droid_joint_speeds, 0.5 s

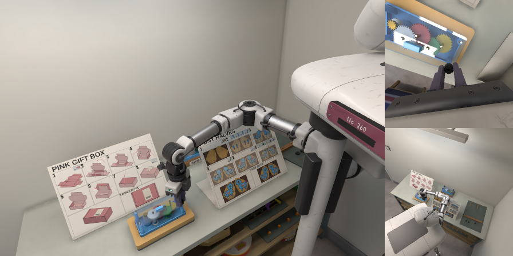R joints -31 96 -96 97 -85 83 64, 339 522 96, 0 1 -100, 90 -45 -1, 21. Torso joints 660. Base. Camera -270 436 730, 89 2 -46, -3 -100 -9

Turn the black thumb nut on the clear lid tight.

[-0.01, 0.07, -0.07, 0.01, 0.05, -0.07, 2.04, 1.00, 0.000, 0.000, 0.000, 0.000]
